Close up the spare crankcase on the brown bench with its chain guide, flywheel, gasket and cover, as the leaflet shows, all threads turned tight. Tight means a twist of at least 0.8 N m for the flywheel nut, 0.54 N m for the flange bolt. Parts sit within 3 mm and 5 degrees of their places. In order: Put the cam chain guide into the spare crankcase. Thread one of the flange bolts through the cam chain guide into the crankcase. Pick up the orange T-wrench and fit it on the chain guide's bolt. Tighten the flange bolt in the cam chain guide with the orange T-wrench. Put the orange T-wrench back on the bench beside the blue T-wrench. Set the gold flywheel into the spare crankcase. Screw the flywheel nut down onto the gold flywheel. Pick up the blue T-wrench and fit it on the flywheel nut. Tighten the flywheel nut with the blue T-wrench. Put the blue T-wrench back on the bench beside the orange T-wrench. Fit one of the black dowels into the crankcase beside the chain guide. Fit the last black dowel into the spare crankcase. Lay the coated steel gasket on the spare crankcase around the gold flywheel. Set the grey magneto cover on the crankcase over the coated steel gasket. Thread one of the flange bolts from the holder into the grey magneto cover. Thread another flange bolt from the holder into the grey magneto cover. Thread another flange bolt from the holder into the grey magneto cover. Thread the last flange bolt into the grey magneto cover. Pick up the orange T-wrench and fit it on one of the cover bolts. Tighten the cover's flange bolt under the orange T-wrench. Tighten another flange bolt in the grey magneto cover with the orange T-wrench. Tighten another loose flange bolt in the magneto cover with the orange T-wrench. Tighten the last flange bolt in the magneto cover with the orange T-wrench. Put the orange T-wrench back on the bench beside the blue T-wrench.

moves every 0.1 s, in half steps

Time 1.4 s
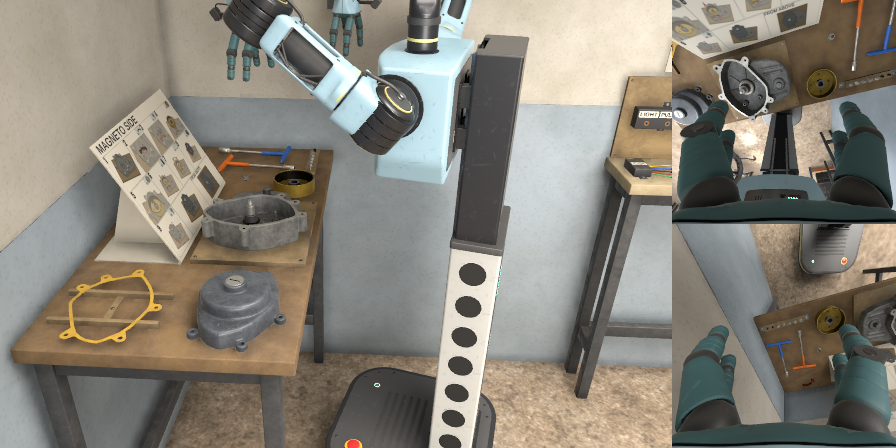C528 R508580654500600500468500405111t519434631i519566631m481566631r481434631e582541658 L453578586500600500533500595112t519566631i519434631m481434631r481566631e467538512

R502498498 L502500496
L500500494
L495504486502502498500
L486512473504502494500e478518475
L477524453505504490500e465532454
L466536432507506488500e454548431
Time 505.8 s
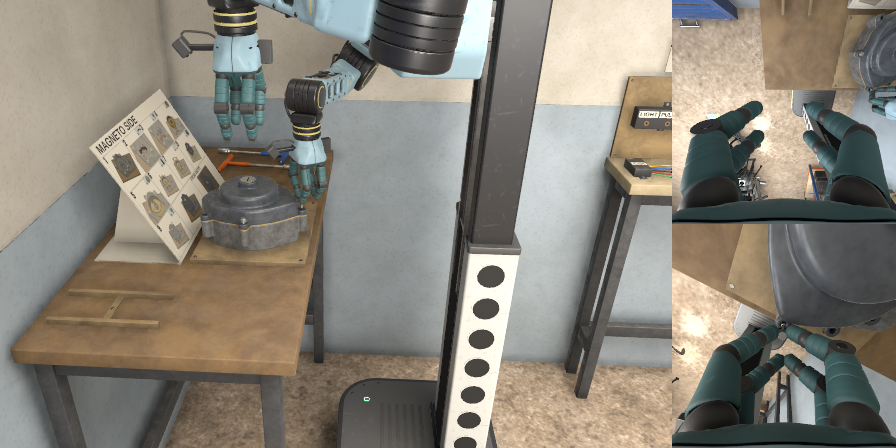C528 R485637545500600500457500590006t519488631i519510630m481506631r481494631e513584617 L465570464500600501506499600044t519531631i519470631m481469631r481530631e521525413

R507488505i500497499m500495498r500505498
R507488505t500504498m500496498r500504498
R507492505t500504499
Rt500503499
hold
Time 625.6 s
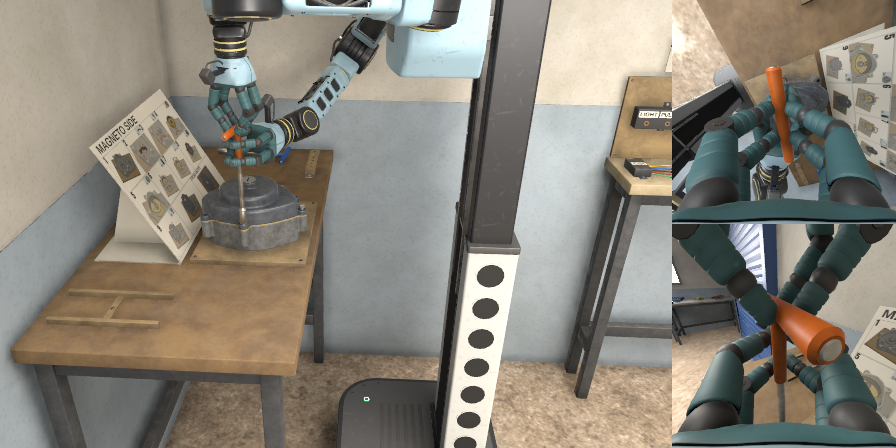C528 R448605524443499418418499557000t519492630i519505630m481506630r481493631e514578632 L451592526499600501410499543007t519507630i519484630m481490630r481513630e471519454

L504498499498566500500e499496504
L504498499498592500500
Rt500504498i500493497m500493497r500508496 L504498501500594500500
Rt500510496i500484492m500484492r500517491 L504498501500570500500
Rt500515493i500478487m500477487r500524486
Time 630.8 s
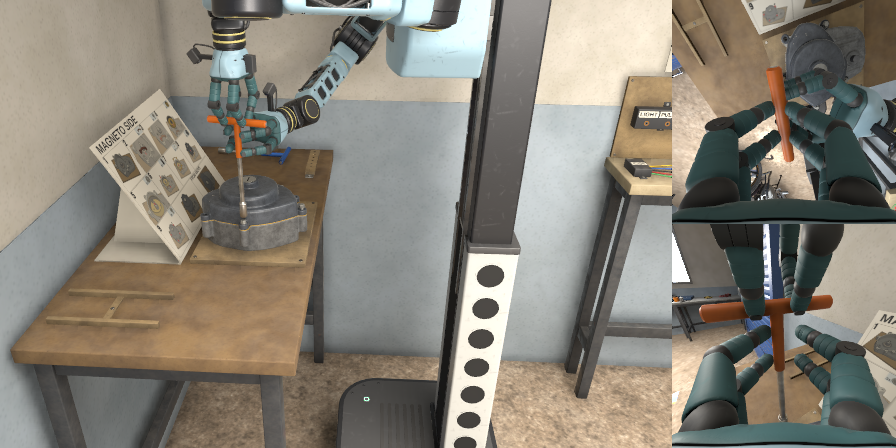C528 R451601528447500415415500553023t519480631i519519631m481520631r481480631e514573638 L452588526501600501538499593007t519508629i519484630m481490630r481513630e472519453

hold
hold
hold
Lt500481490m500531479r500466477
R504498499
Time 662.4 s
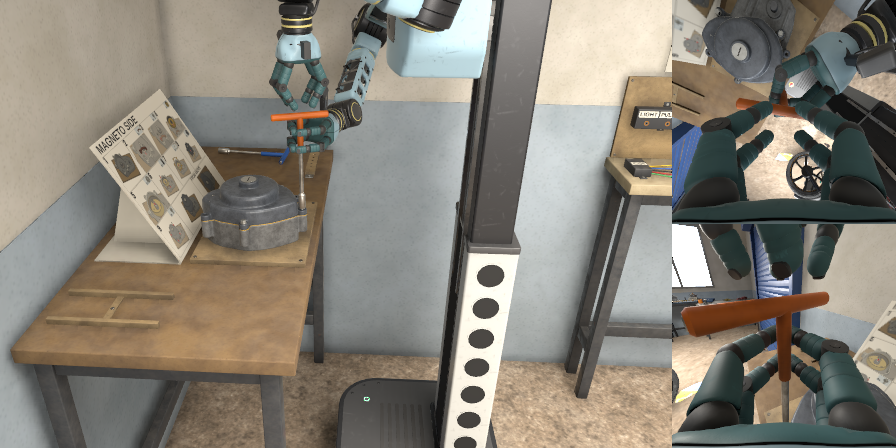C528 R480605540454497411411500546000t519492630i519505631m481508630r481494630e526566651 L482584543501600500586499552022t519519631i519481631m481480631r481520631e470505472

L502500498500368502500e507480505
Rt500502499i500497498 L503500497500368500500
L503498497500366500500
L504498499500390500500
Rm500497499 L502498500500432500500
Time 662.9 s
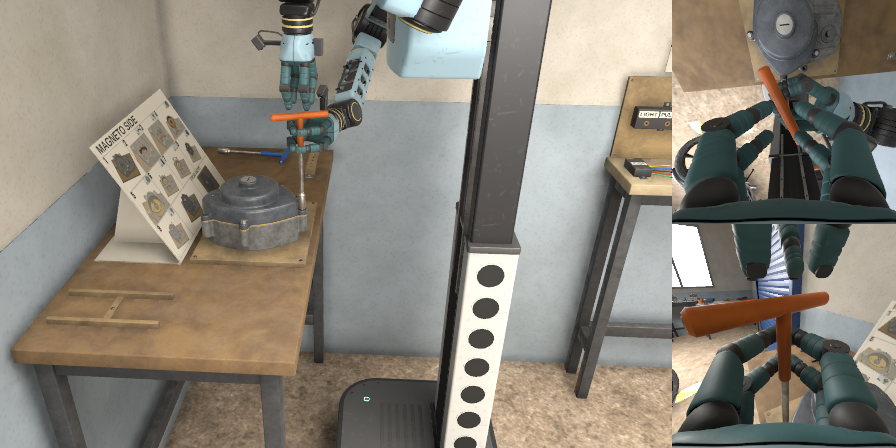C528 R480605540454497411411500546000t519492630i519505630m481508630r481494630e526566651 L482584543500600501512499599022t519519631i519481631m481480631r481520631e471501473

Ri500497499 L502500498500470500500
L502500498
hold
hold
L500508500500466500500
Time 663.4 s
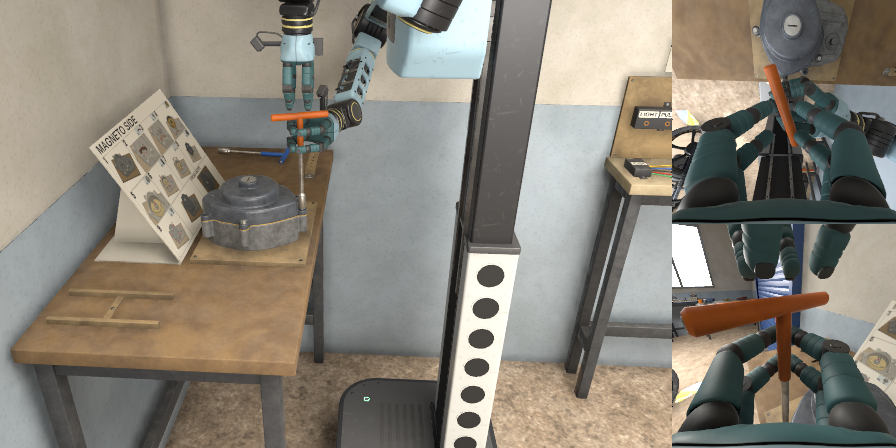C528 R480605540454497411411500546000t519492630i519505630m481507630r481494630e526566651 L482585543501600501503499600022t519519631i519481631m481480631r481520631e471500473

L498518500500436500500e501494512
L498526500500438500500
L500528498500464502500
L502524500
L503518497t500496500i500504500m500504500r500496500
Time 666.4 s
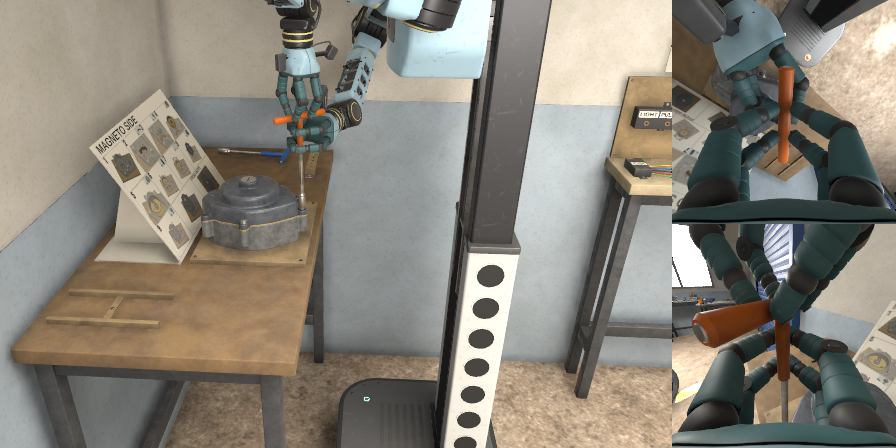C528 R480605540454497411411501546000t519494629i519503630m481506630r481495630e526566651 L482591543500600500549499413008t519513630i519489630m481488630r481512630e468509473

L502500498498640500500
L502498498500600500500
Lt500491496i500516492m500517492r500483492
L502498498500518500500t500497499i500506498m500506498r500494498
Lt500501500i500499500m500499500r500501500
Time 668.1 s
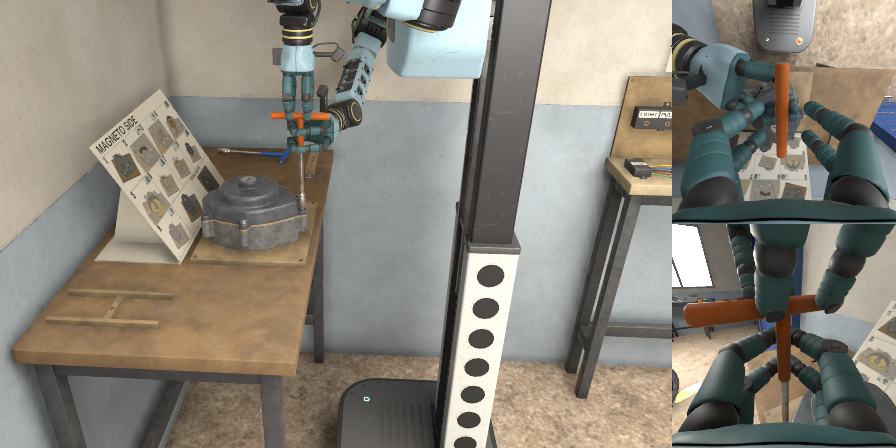C528 R480605540454497411411500546000t519494630i519504630m481506630r481495630e526566651 L481589543500600499496499400040t519528631i519472631m481472631r481528631e468510472

Rt500499500i500499499m500499499r500501499 L504462499500454500500e507474496
Rm500499499 L504476499500410500500e506476501
Rm500499499 L502492498500376500500e505482503
L502498498500362500500e505484503
Rm500498499 L502500498500358500500
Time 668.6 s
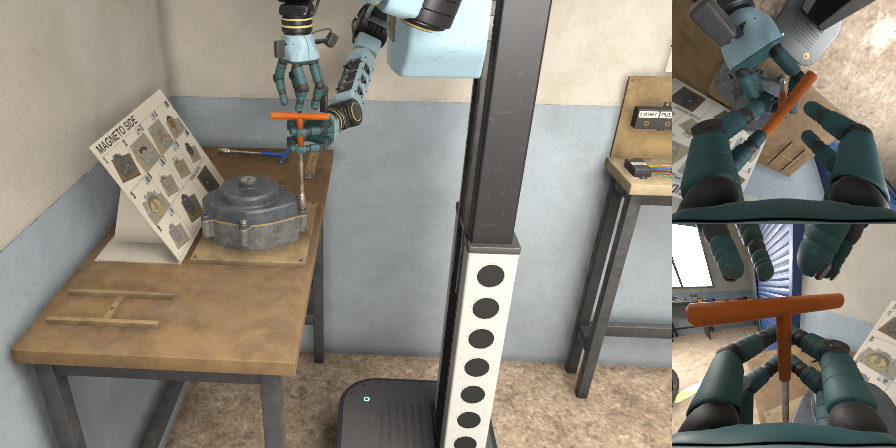C528 R480605540454497411411500546000t519492630i519506630m481508630r481494630e526566651 L481585543501600499563499422040t519528631i519472631m481472631r481528631e469506472

L502498498500358500500
L502498498500358500500
L503498497500358500500e507480505
L503500497500358502500
Ri500497499m500497499r500503499 L502500500500358502500
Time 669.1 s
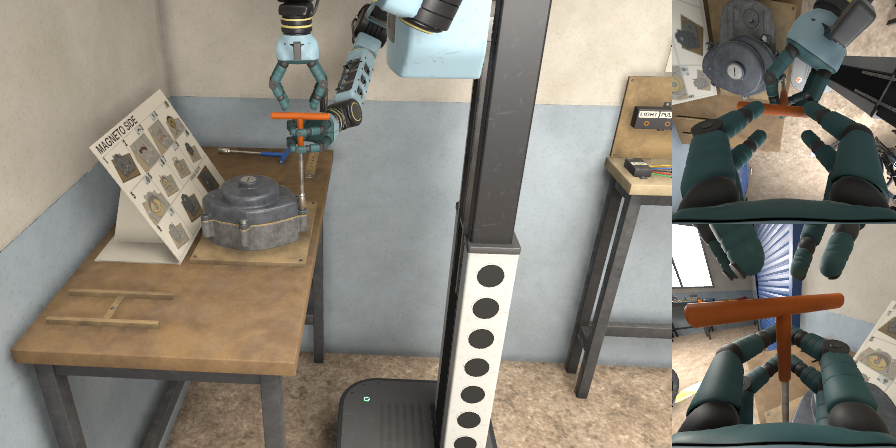C528 R480605540454497411411500546000t519492630i519506630m481507630r481494630e526566651 L481585543501600500599499516040t519528631i519472631m481472631r481528631e471502473

L502500498500358500500
Rt500502500 L502498498500358500500e510474508
L503498497500358500500
L503498497500358500500
L504500499500358500500
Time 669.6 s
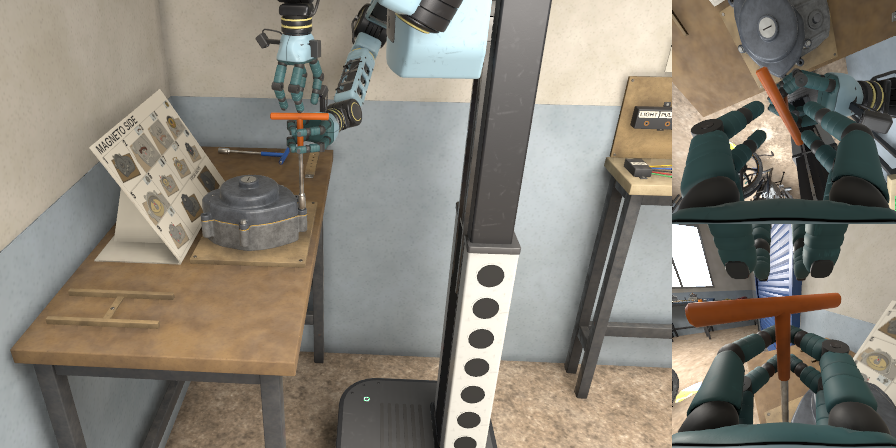C528 R480605540454497411411500546000t519492630i519506631m481507630r481494630e526566651 L481585543501600501536499593040t519528631i519472631m481472631r481528631e472497474

Rt500507497i500489494m500489495r500511495 L502500498500356500500e513470514
Rt500513494i500480489m500481490r500519490 L502500500500356500500
Rt500514493i500478487m500479488r500521488 L502498498500358500500
Rm500479488r500521488 L504498499500358500500
Rt500514493r500521488 L503498497500358500500e521464522
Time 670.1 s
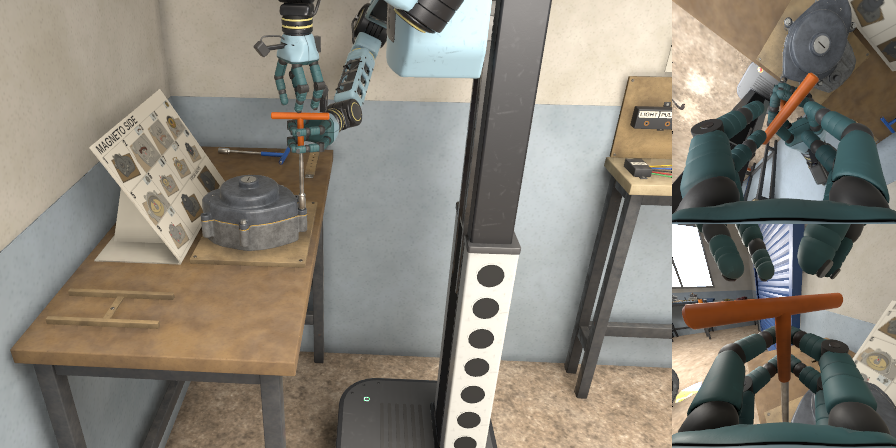C528 R480605540454497411411500546000t519494630i519504630m481506630r481496630e526566651 L481585543500600501437499578040t519528631i519472631m481472631r481528631e475490477

L503500497500358500500
L502500498500358500500
L502500500500358500500
L502498500500358500500
Rt500510495i500483490m500483491r500517491 L502498498500358500500
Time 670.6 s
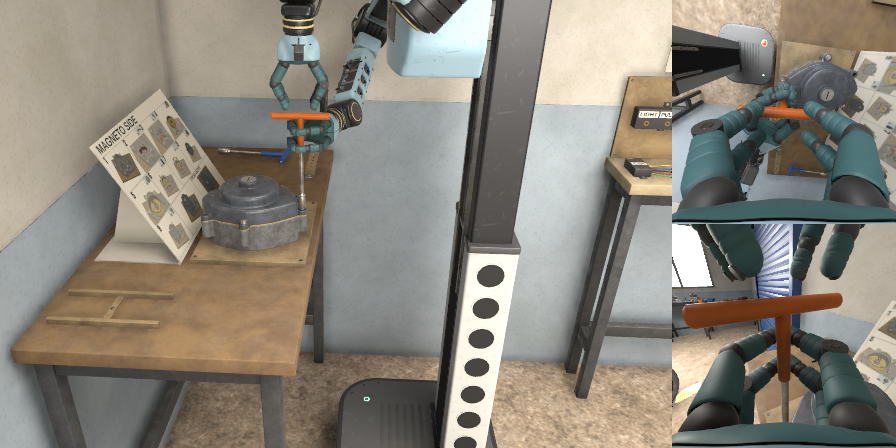C528 R480605540454497411411500546000t519494630i519504630m481506630r481496630e526566651 L482585543499600500401499485040t519528631i519472631m481472631r481528631e481482483

Rt500504498i500492496m500493496r500507496 L502498498500356500500
Rt500499500i500499499m500499499r500501499 L502500498500356500500
Rr500501499 L502500498500366500500
Rr500501499 L502498498500404500500
Rm500498499
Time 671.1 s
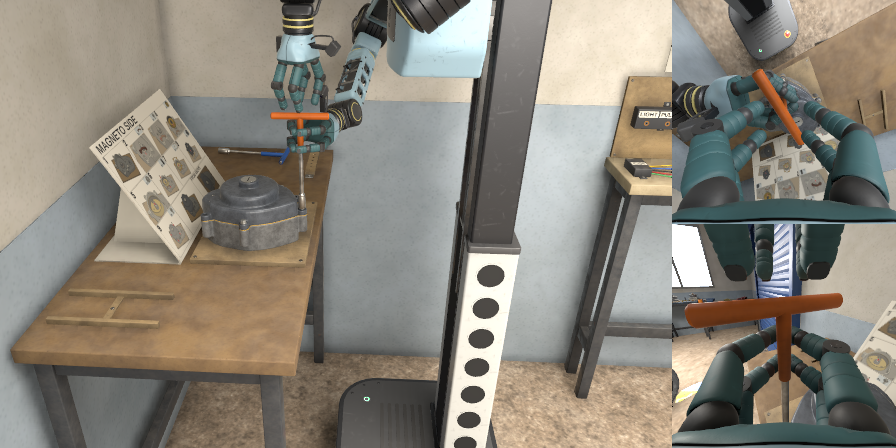C528 R480605541454496411411500546000t519492630i519506630m481507630r481494630e526566651 L481585543499600499452499412040t519528631i519472631m481472631r481528631e488475490

hold
hold
hold
L503500497500500500500
Ri500497499r500503499
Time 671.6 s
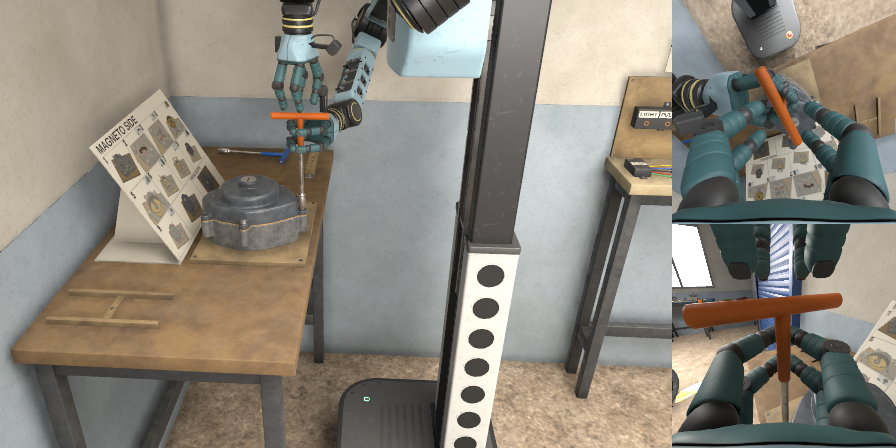C528 R480605540454497411411500546000t519492630i519506630m481507630r481494630e526566651 L481585543499600499455499411040t519528631i519472631m481472631r481528631e489475490

hold
Rt500502499m500497499
hold
L504504499500486500500
L506514499500460500500
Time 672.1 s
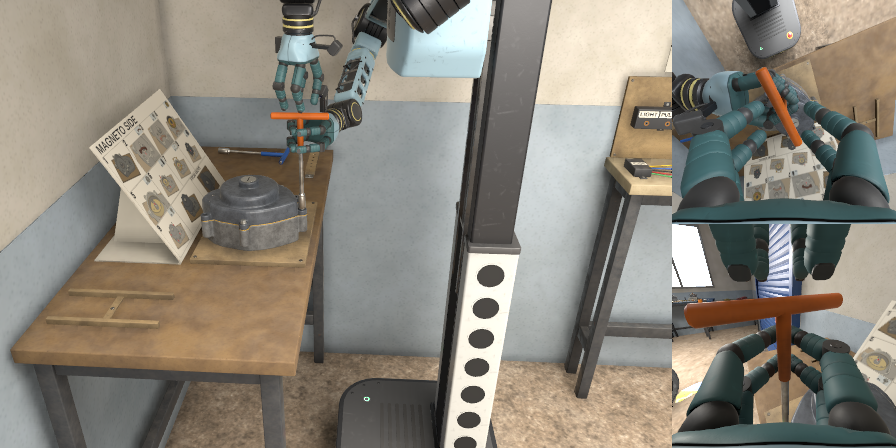C528 R480605540454497411411500546000t519492630i519505630m481507630r481494630e526566651 L482585543499600499459499409040t519528631i519472631m481472631r481528631e489475490

L506522501500446500500
L506526501500458500500
L504526499
Rr500503499 L503522497
L502516498t500495500i500504500m500504500r500495500
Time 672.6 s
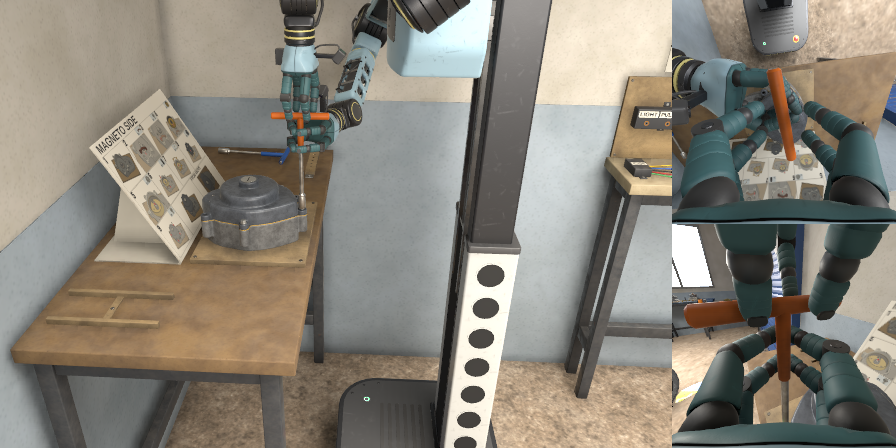C528 R480605541454497411411500546000t519492630i519506630m481507630r481494630e526566651 L482590543500600499480499402040t519528631i519472631m481472631r481528631e490475497

hold
L502502498t500495500i500504500m500504500r500495500
Lt500495500i500504500m500504500r500495500
Lt500495500i500504500m500504500r500495500
Ri500496499 Lt500495500i500504500m500504500r500495500
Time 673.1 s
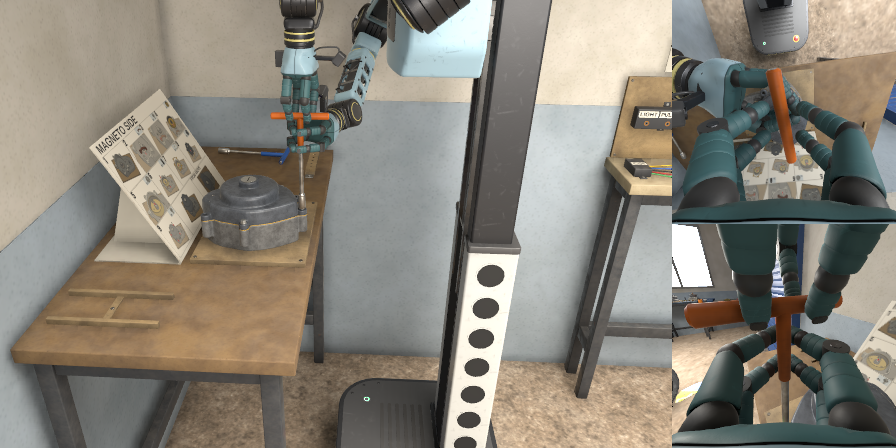C528 R480605541454497411411500546000t519492630i519506630m481507630r481494630e526566651 L482591543500600499480499402025t519519631i519478631m481478631r481521631e490476497

Rt500507497i500489495m500489496r500511495 Lt500495500i500504500m500504500r500495500
Rt500512494i500481489m500481490r500519490 Lt500495500i500504500m500504500r500495500
Rt500515493i500478487m500478488r500522488 Lt500495500i500504500m500504500r500495500
Lt500495500i500504500m500504500r500495500
Lt500495500i500504500m500504500r500495500
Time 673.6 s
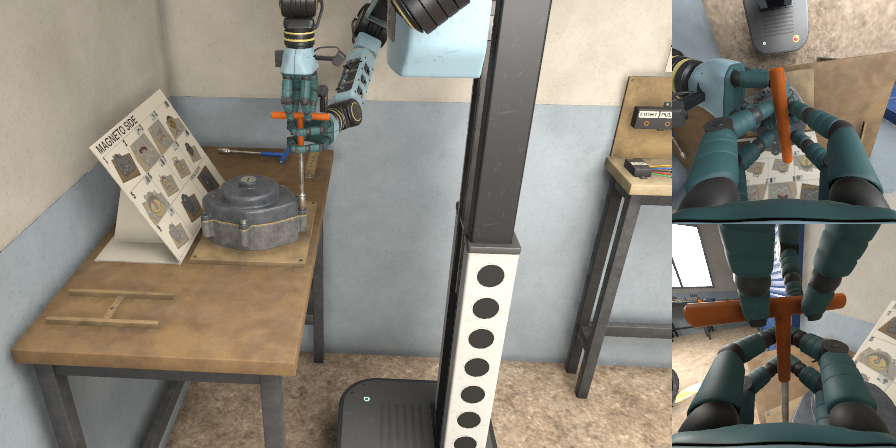C528 R480605540454497411411500546000t519494630i519504630m481506630r481496630e526566651 L482591543500600499480499402013t519512631i519483631m481483631r481515631e490476497

Lt500495500i500499500m500504500r500501500
Rt500508496i500486493m500487493r500513493 Lt500497500m500504500
Rt500501499i500496498m500497498r500503498 Lt500501500m500504500
Rt500499500i500499499m500499499r500501499 Lt500495498i500510497m500506498r500490497
Rr500501499 Lt500489494i500518493m500514493r500481492
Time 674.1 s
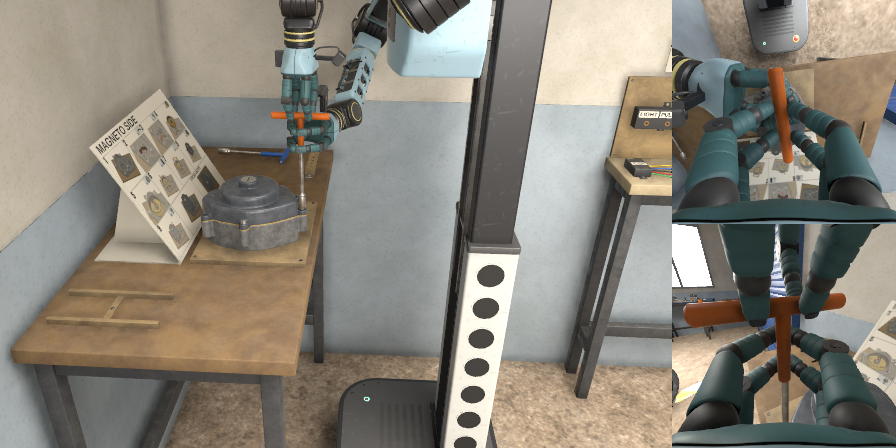C528 R480605541454497411411500546000t519492630i519505630m481507630r481494630e526566651 L482591543500600499480499402010t519509631i519483630m481487631r481514631e490476497

Rm500498499 Lt500484492i500525489m500521489r500474488
Li500523490r500477489
L503500497500520500500
L502500498500564500500r500479489
L501500496500606500500
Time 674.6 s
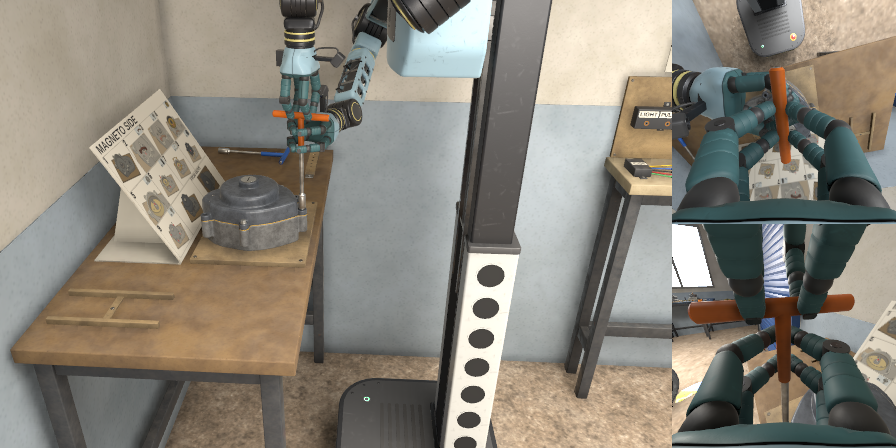C528 R480605541454497411411500546000t519492630i519505630m481508630r481494630e526566651 L482591543500600499461499408008t519508630i519484630m481488630r481512630e489476496

Rt500502500 L501500496500632500500
Ri500497499 L501500496502640500500
Rm500497499 L501500496500642500500
Rr500503499 L501500496500642500500
L502500498500642500500
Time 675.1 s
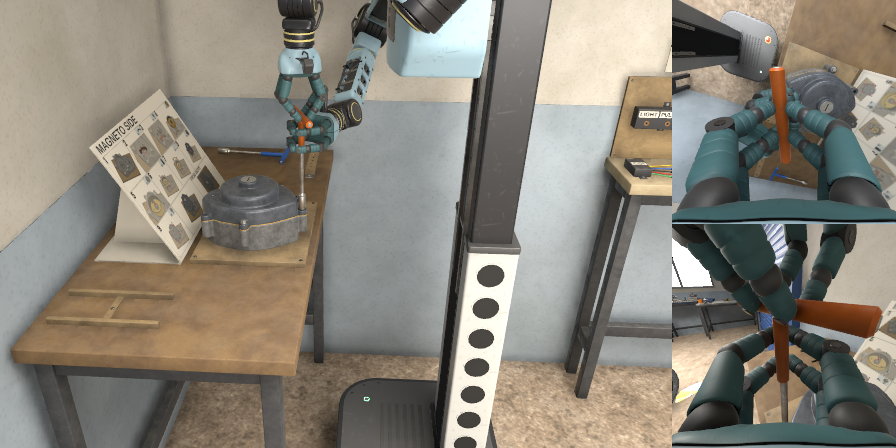C528 R480605540454497411411500546000t519492631i519506630m481507630r481494630e526566651 L482591543499600500401499486008t519508630i519484630m481488630r481511630e481483488

L502500498500642500500
L502500498500642500500
Rt500502499 L502500498500642500500
L502500498502642500500
Rt500504499i500494498m500494498r500506498 L503500497502642500500e483530477
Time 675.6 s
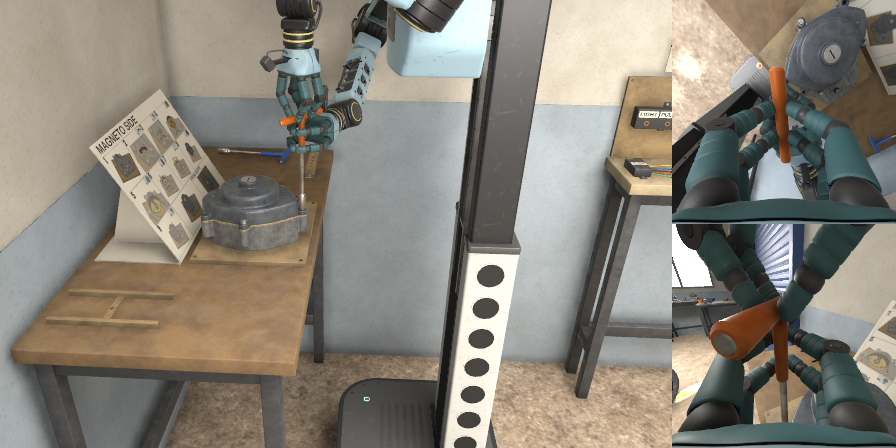C528 R480605540454497411411500546000t519492630i519506630m481507630r481494630e526566651 L482591543500600500438500579008t519508630i519484630m481488630r481511630e475491482

Rt500510496i500485493m500485493r500515493 L503500497502642500500
Rt500515492i500478487m500478488r500522487 L503500497500642500500
L503500497500642500500
Ri500479487 L502500498500642500500
Rt500514493 L502500498500642500500e491524486
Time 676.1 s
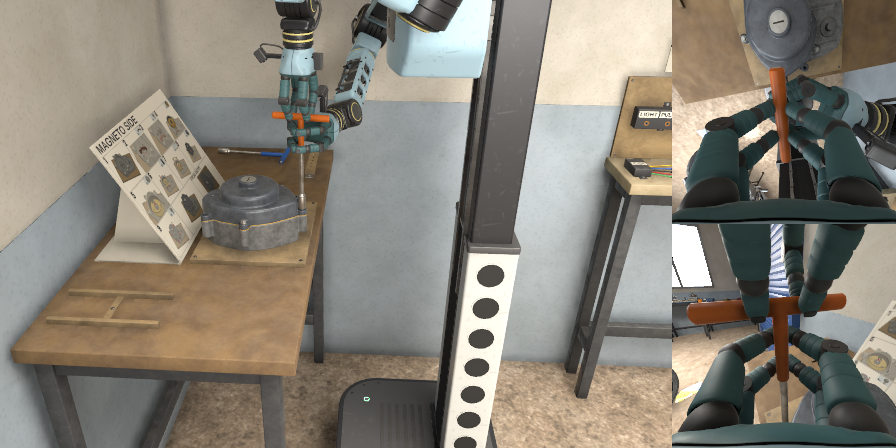C528 R480605540454497411411501546000t519493630i519504630m481505629r481495630e526566651 L482591543500600500527500596008t519508630i519484630m481488630r481512630e472497478

L503500497500644500500
Ri500480488 L503500497500644500500
L503500495500642498500e492520490
L501500496500642498500
L501500496500642498500
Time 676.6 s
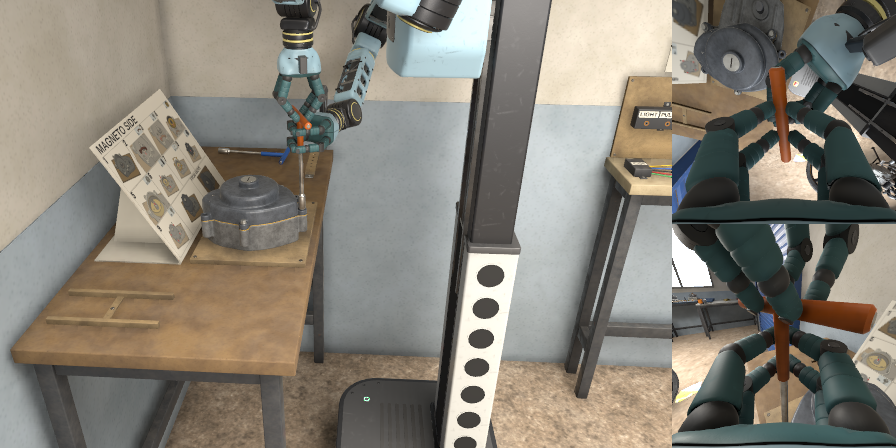C528 R480605540454497411411501546000t519494630i519503630m481505629r481495630e526566651 L482591543501600500597499525008t519508630i519484630m481488630r481512630e470501476

L502500498500642500500
L502500498500642500500e495516497
L502500498500642500500
L502500498498642500500
L502500498498644500500
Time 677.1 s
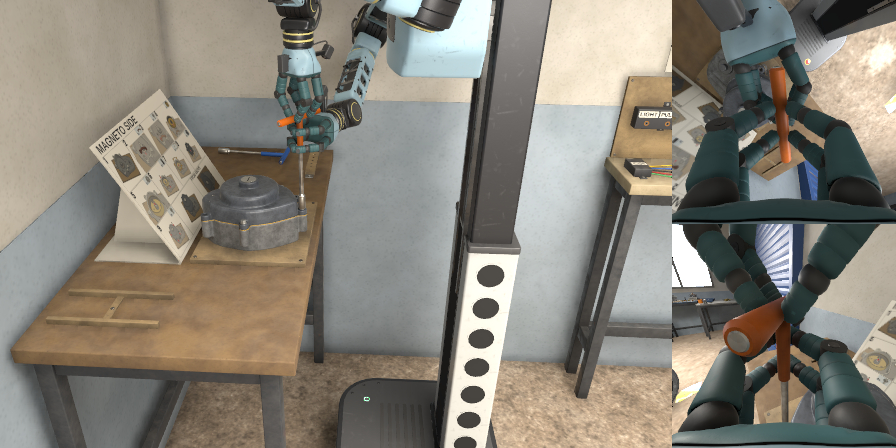C528 R480605540454497411411501546000t519494630i519504630m481505629r481495630e526566651 L482591543500600499562499422008t519508630i519484630m481488630r481512630e469505474

L502500498500622500500
L502500498500578500500
Lt500492497i500513495m500512495r500488495
Lt500499500i500501500m500501500r500499500
Lt500502500i500498500m500498500r500502500
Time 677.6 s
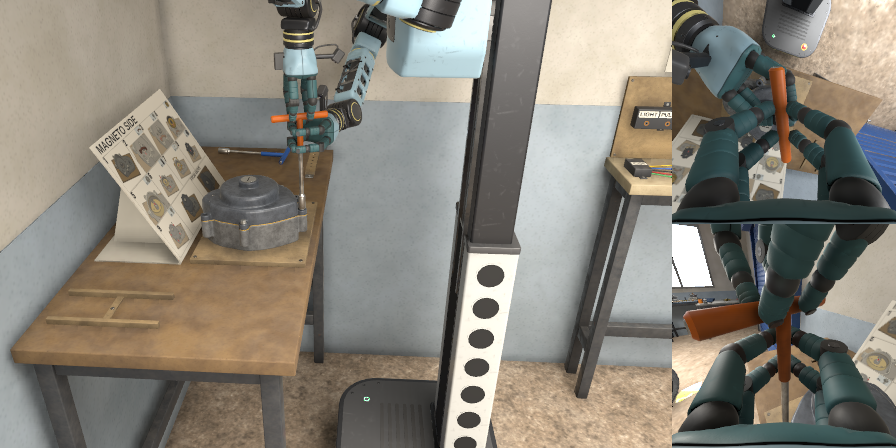C528 R480605540454497411411501546000t519495630i519504630m481505629r481495630e526566651 L482591543500600499522499402010t519509631i519483631m481487631r481513631e469507474

Lt500504500i500496500m500496500r500504500
L502500498t500509500i500494500m500494500r500506500
Lt500510500i500493500m500493500r500507500
Lt500506500i500497500m500497500r500504500
Li500502500
